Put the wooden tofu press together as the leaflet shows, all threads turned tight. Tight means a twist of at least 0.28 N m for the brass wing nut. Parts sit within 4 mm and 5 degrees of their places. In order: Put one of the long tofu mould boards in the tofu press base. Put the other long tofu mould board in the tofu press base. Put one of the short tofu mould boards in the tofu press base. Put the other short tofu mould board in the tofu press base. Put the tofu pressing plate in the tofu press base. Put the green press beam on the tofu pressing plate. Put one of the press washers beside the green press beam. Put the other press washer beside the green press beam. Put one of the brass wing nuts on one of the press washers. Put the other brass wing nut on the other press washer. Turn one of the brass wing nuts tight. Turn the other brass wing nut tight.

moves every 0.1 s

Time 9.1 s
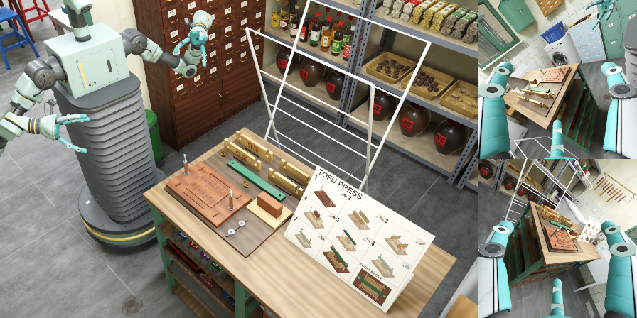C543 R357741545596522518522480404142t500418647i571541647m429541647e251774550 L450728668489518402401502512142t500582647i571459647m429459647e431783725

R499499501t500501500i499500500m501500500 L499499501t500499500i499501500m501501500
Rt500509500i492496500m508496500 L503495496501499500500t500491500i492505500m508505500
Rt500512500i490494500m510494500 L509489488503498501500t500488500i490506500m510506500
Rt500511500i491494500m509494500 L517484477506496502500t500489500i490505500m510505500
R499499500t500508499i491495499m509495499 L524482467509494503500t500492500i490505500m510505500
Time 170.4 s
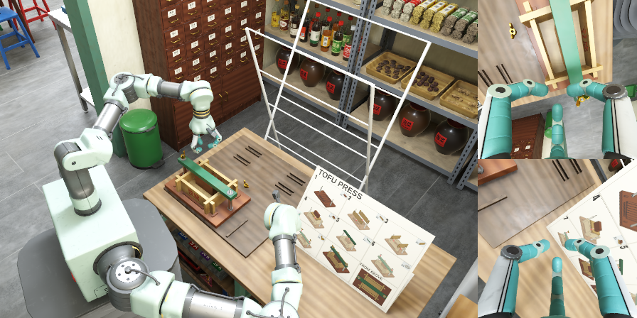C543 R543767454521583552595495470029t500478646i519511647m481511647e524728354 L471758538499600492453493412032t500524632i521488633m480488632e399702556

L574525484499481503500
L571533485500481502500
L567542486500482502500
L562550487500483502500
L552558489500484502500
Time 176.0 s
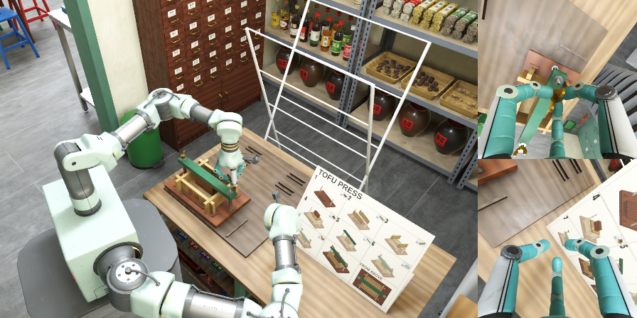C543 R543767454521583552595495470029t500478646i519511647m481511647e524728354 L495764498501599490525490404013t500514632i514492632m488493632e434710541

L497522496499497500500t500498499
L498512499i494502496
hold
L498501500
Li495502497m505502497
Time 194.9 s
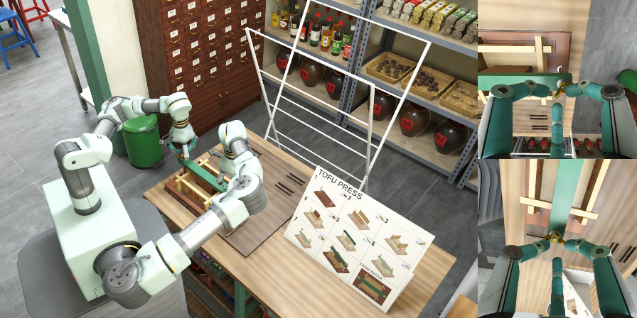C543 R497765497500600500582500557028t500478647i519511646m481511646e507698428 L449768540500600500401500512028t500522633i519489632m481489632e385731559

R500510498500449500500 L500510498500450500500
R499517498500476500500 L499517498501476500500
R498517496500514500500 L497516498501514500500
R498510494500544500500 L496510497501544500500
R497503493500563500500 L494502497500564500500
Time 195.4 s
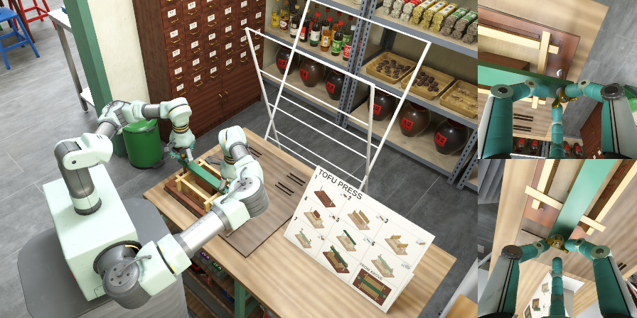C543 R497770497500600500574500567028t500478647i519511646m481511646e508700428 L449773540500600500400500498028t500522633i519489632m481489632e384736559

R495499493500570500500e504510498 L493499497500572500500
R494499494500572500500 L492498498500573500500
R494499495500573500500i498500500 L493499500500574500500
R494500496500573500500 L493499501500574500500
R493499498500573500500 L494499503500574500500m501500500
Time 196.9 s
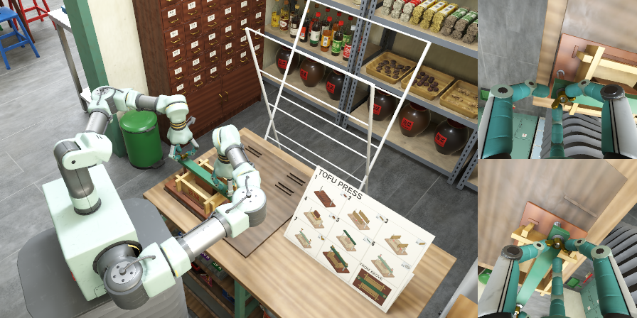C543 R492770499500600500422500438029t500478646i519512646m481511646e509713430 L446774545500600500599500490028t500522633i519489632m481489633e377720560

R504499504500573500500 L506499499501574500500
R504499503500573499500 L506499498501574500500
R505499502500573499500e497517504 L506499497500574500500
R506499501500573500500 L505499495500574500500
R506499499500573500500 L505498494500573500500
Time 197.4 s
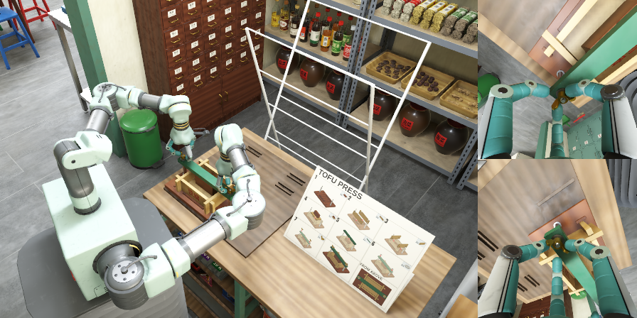C543 R494770500500600500404500527029t500478646i519512647m481511646e508719431 L449774545500600500549500413028t500522633i519489632m481489633e380716560

R507499498500573500500i498499499 L504499493500573500500m500501500
R506499496500573499500 L503499493500574500500
R505499495500569500500t500500501e500511500 L501499493500570500500
R503499496500550500500e500506499 L500498494501551500500m501500500
R502499497
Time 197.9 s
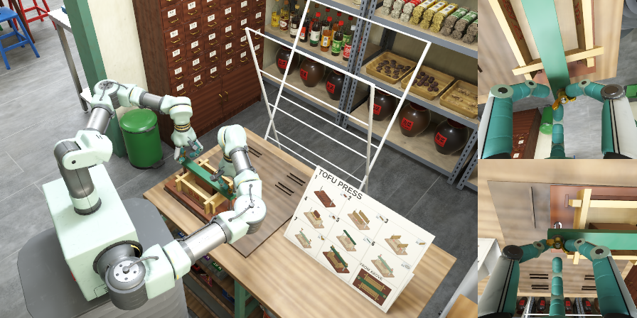C543 R496770500500600500473500596028t500478647i519512647m481511646e508724431 L450774542500600500450500413029t500523633i519489632m480489633e381713560

Ri498498499 Lm502500500
L500499498500502500500
Lm502500499
Lt500500499
R499496499501488500500t500500499 L500496500500487500500
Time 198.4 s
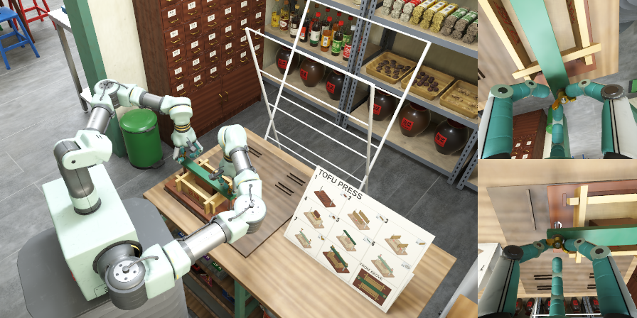C543 R496770500500600500477500597029t500478647i519511647m481511646e508724431 L450774542500600500447500415028t500523633i519489632m480489633e382712560

R497492500501466500500 L499491502500465500500m502499499
R495486501501444500500t500497499i500500498m497502500 L498486504500444500500t500503500i503498500m499498499
R493482501500431499500t500497500i502501499 L497482505500432500500m498498500
R493483500500427499500i504502500 L496483503500428500500
R495489498500427500500i503502501 L496488501500427500500
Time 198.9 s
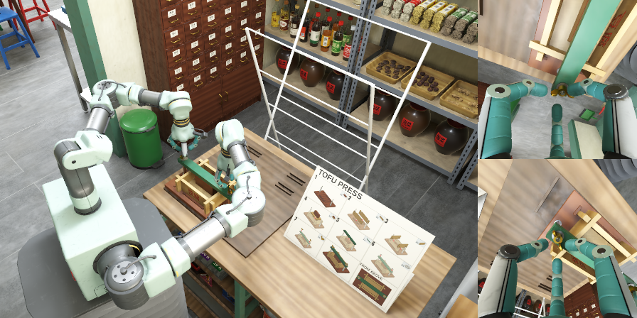C543 R494765500500600500413500549033t500475647i520512646m478513646e508715431 L449769544500600500525500403034t500525632i521487632m479487632e381713560

R497494496500427500500t500503499i498499500m503498499 L496494498500426500500t500497499i498502499m502502499
R499498495500427500500t500513495i485491493m516491493e500489498 L497498497500426500500t500492497i492505496m508505496
R499498495500427500500t500503499i497498499m503498499e500492498 L497499497500426500500t500497499i497502499m502502499
R499499495500427500500t500512495i486492493m515492493e499490500 L497499497501427500500t500493498i492505496m508505496
R498498495500426500500t500495503i506504504m494503504e499489500 L497498497501427500500t500502502i502499502m497499502
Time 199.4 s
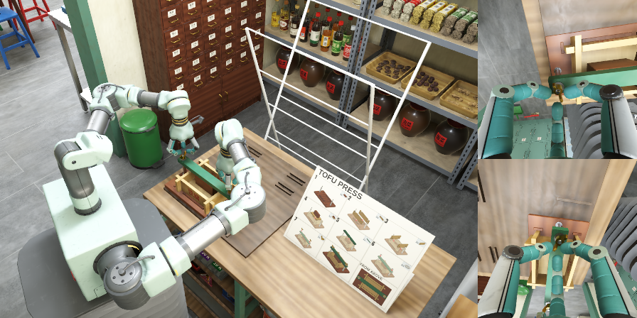C543 R494765499500600500414500450009t500486643i510506641m490506642e508710430 L448768544500600500597500474019t500518630i515492629m485492629e380716560

R498498496500426500500i507504504m494504504 L497499497500427500500
R498499495500426500500m491505505 L497498497500426500500m495497503
R499499495500427500500 L496499497500426500500
R499499495500427500500 L497498497500427500500i501499501
R499498496500427500500 L497499497500427500500
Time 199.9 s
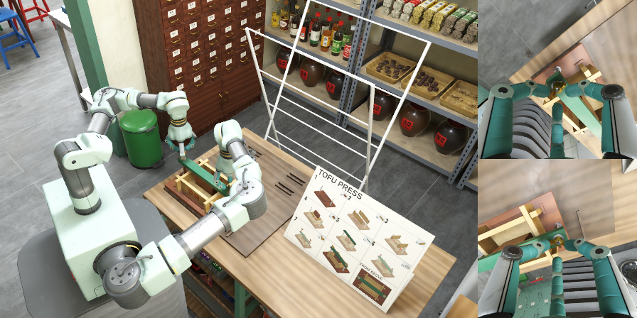C543 R494765498500600500501500400028t500478647i519511646m482511647e508704429 L447768543500600500570500571028t500522633i519489632m481489632e380721560

R499499495500427500500 L497498497500427500500
R498499495500426500500 L497499497500426500500
R499499495500426500500e499495500 L497498497500426500500
R499498496500426500500e499496500 L497499497500426500500
R499498496500427500500 L497498497500427500500
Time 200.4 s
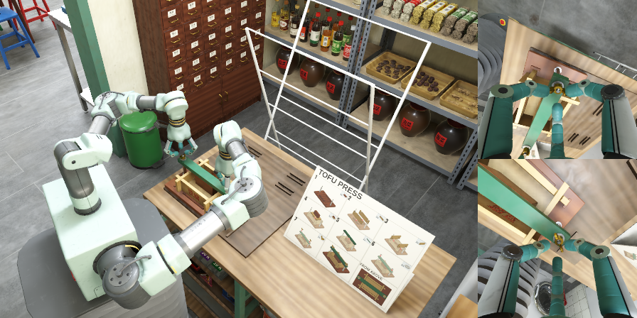C543 R493765497500600500588500452028t500478647i519511646m481511647e508700428 L446768542500600500472500596028t500522633i519489633m481489632e380726560

R498498496500427500500 L497499497500427500500
R498499495500427500500 L497499497500427500500
R498499495500426500500 L496499497500427500500
R499500496500426500500 L497499497500427500500
R499501497500426500500 L498500498500426500500
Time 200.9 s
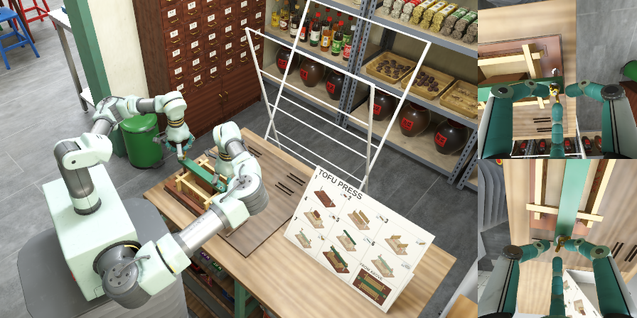C543 R493765496500600500585500553028t500478647i519511646m481511647e507697427 L444768542500600500403500524028t500522633i519489633m481489632e380731559

R499507498500439500500 L499506498500439500500
R499514498500462500500 L499515499500461500500
R499517499500496500500 L500517500500495500500
R497513500500530500500e501517506 L500513502500530500500
R496506503500555500500 L501505504500555500500
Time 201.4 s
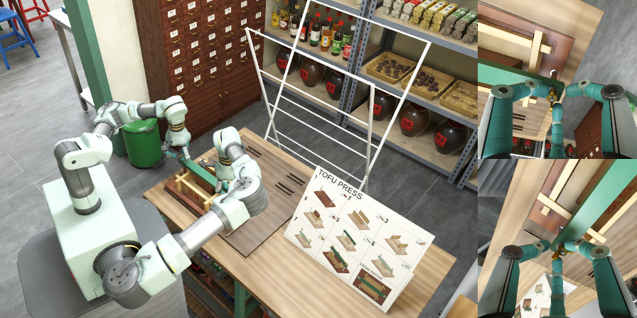C543 R493770496500600500565500576028t500478647i519511646m481511647e508699427 L444773542500600500400500492028t500522633i519489633m481489632e380737559

R496501504500568500500 L501500505500568500500
R497499505500573500500 L502499504501572500500
R499499505500574500500i500502500 L504499504501573500500
R500499505500574500500 L505499503500573500500m501498501
R502499505501574500500i499503500m500499499 L505499502500573500500
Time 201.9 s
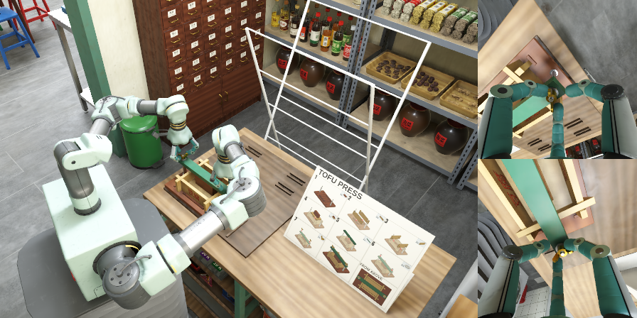C543 R492770499500600499597500476029t500478647i520510646m481512647e507703430 L446774545500600500448500585028t500522633i519488633m481490632e379730559

R503499504501574500500e499512506 L506499500500573500500
R504499503501574500500i499503501e500514505 L506499499500573500500i500501499m500498501
R505499502500573500500e500515504 L506499497500573500500
R506499501500573500500i499503501m501498500 L506499496500573500500
R506499500500573500500 L505499495501573500500i500502500
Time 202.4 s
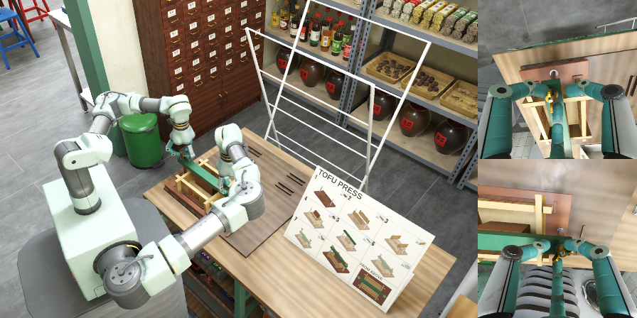C543 R494770500500600500537500407029t500478647i519510647m480512647e507708431 L448774545500600499539501592028t500522633i520488632m481489633e380725560

R506499498500574500500 L505498494501573500500m500498500
R506499497500574500500m502498499 L503498493501573500500i499502500
R506499496500574500500 L502498492500573500500m500498500
R505499495500574500500 L501499492500573500500
R504499493500574500500i500502499 L500499492500573500500
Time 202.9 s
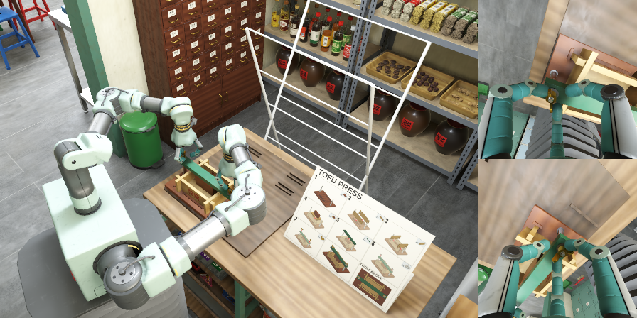C543 R496771500500600500429500429029t500478647i519512647m480512647e508711430 L450774542500600500600500502029t500522633i519489633m481489633e382721560

R503499492500573500500e504515497 L499499492500573500500
R502499492500573500500e504517496 L497499493500573500500
R500499492500573500500e503518498 L496498493500573500500
R499499492500574500500e502517499 L495498494500573500500
R497499492500574500500i499501500m502497499e502517498 L494499495500573500500
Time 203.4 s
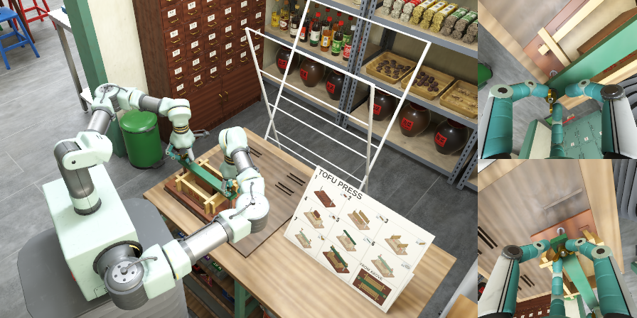C543 R497771497500600500403500526029t500478647i520512646m481512646e510718428 L449774540500600500552500415029t500522633i519489633m480488633e381717560

R496499492500574500500e501517500 L493499497500573500500i500502499m501500500
R495498493500574500500e499519502 L493498498500573500500
R494499494500574500500i499500501m501498500e498518503 L493499499500573500500
R495499496500561500500i499500500e497515504 L494498500500560500500
R497499497500538500500 L496499500500538501500
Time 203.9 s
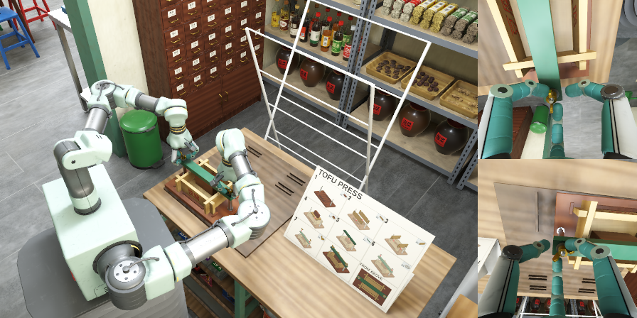C543 R495771495500600500469500595029t500478647i520511647m481511647e511725427 L446774540500600500458500409029t500522633i519489632m480489633e378713560

R499499498500517500500
hold
Ri498500500 Li499501500
Lm502499499
R500498498500496500500 L500498498500496499500
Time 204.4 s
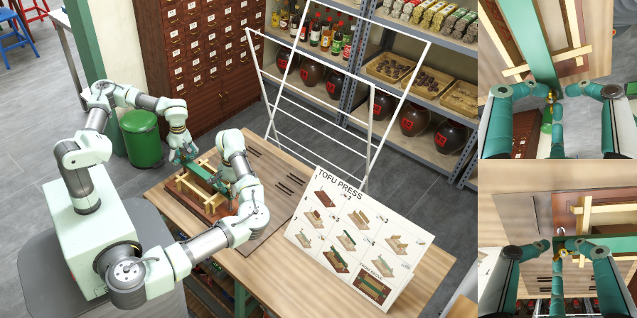C543 R495771495500600500477500597028t500478647i520511647m482511647e511726428 L446774540500600500451500413028t500522633i519490632m481489633e378713560

R501494499500477500500 L502494497500477499500
R503489500500454500500t500497500i501502500m497500500 L504489497500454500500t500503500i502499500m499498499
R504484502500436500500 L506483497500436500500m498498500
R504482503500429500500i503501500m497502500 L506482498500429500500i502498500m497499500
R502486503500427500500m498502500 L504486500500427500500
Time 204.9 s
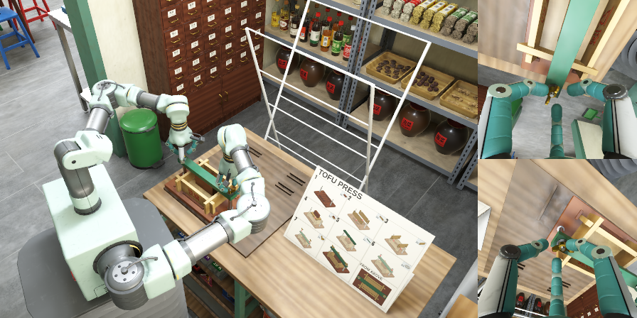C543 R496767496500600500425500567032t500475647i520513647m479511647e511718428 L448770540500600500510500400032t500525633i521489632m480487632e380713560

R500491502500427500500t500501500i499499500m501501500e496482504 L501492501500427500500t500499500i499500500m499501500
R498496501500427500500t500506498i492495497m508496497 L500496502500427500500t500495498i495502498m504503498
R497498501500427500500t500503500i498499500m502499500 L499498502500427500500t500497500i498501500m502502500
R497498500500426500500t500507497i491494496m509495496 L500498502500426500500t500496498i495503497m505503497
R497498500500426500500t500499501i503501501m498501501 L499498501500426500500t500501501i501500501m499500501
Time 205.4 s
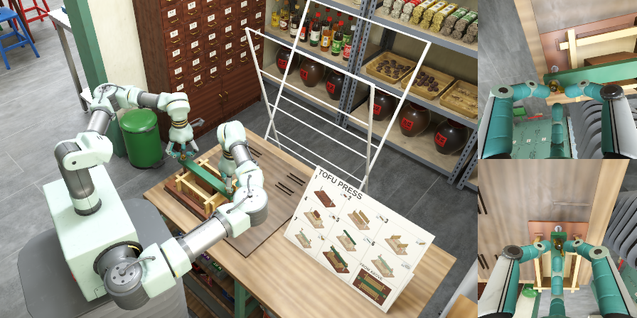C543 R496765497500600500409500459020t500481645i515508645m485509644e510711428 L448768541500600500595500469024t500521631i517490631m482490631e381717560

R497499500500426500500 L499499501500426500500t500501501m499500501
R497499501500427500500i505503502 L499498501500427500500
R497499501500427500500 L500499502500427500500i501499501
R498499501500427500500e496493504 L500499502500427500500
R498498501500426500500 L500499502500426500500
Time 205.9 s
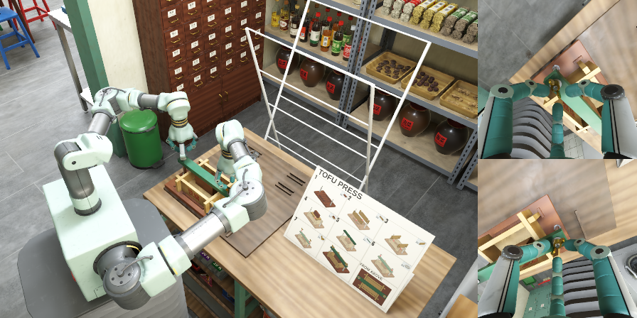C543 R495765498501600500491500400028t500478647i519511647m481511646e508705429 L448768542500600500574500567028t500522633i519489633m481489632e381721560

R498499500500426501500 L500498501500426500500
R497499500500426501500 L500498501500427500500
R497499500500427501500 L499499501500427500500
R497498501501427500500 L499499502500427500500
R497498501501427500500 L499499502500426500500
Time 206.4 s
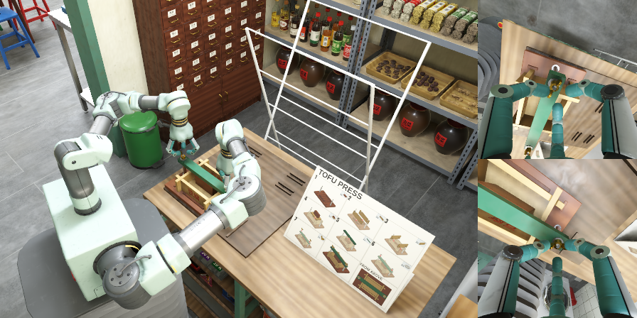C543 R494765499500600500582500443028t500478647i519511647m481511646e507701429 L448768544500600500478500598028t500522633i519489633m481489632e381725560

R497498501501426500500 L500498502500426500500
R497498500500426500500e496497504 L500498501500427500500
R497499500500426500500 L500498501500427500500
R497499500500427500500 L499499501500427500500
R498501500500427500500 L499500501500426500500
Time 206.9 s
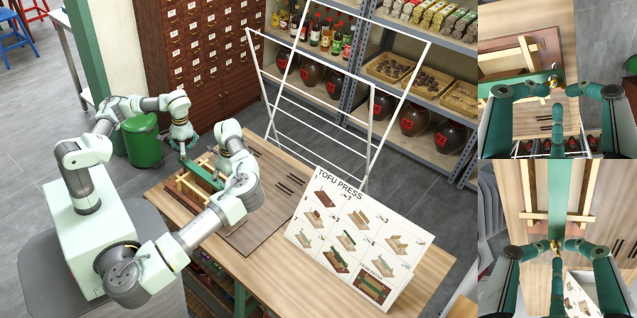C543 R493765500500600500590500543028t500478647i519511647m481511646e505699430 L448768545500600500404500529028t500522633i519489633m481489632e383731559

R499503500500431500500 L499503500500430500500
R500510499500450500500 L500510499500450500500e502514498
R500516499500476500500 L500517498500477500500e498509499
R502516498500513500500 L502516497500514500500e498502500
R504510499500544500500 L503510496500544500500e499495501
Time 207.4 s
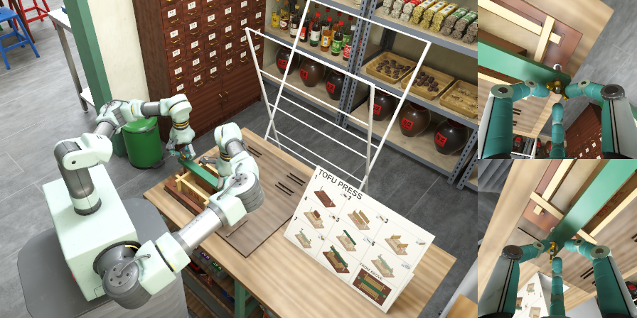C543 R493770500500600500559500580028t500478647i519511647m481511646e505700431 L448773545500600500402500481028t500522633i519489633m481489632e383735559

R505503499501564500500 L504502495500564500500e503491501
R506500498501572500500 L504499494500572500500e502487502
R506499496500573500500 L503498493500574500500
R506499495500573500500m499500501 L502499493500574500500
R505499495500573500500e505512497 L501498492500574500500i501501500
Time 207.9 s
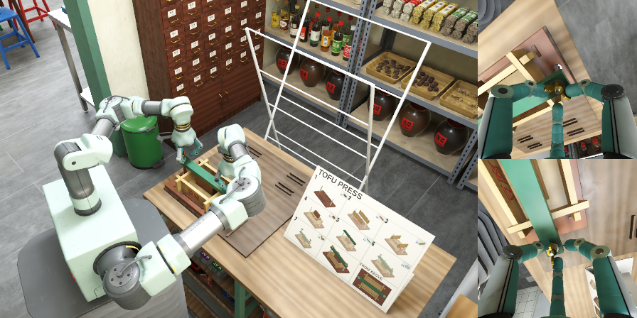C543 R496771500500600500599500486029t500477647i519511647m481512647e506703430 L450774543500600500437500578028t500523633i519488633m481489632e383730559

R504499494500574500500 L500499492500574500500
R503499493500574500500m499499500 L498499492500574500500
R501500492500574500500t500501499 L497499493500574500500
R500499492500574500500m499498500 L495498494500574500500
R499499492500574500500 L495498495500573500500t500499500
